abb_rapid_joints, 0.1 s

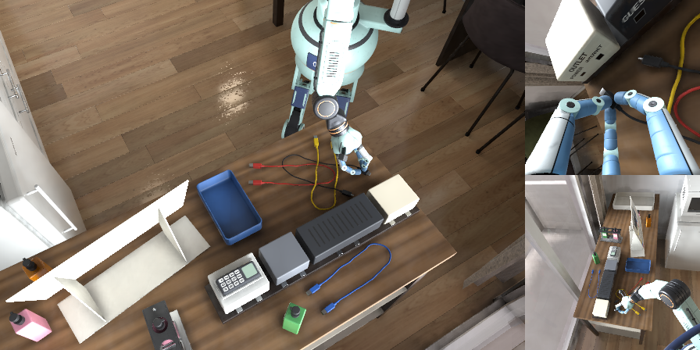R joints -6 39 108 82 35 44, 512 202 52, 23 60 -76, -28 -71 -64, 9, tips 0 -10 143, 14 4 145, -14 4 145. Torso joints 280. Base. Camera 1274 105 1190, -49 -14 -86, -28 96 0
MoveAbsJ [-6.0,38.5,107.8,81.7,34.9,43.6], vmax, fine, tool0;
g_MoveTo 9.5;
Set_thumb [0.0,-9.8,142.5];
Set_index [13.6,3.9,144.9];
Set_middle [-13.7,4.0,144.9];
Set_torso [280.0];
Set_base [0.0,0.0,0.0];

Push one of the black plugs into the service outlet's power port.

MoveAbsJ [-11.3,34.6,116.9,110.3,27.3,30.7], vmax, fine, tool0;
g_MoveTo 0.0;
Set_thumb [0.0,-10.1,142.8];
Set_index [4.6,2.3,141.1];
Set_middle [-4.6,2.4,141.1];
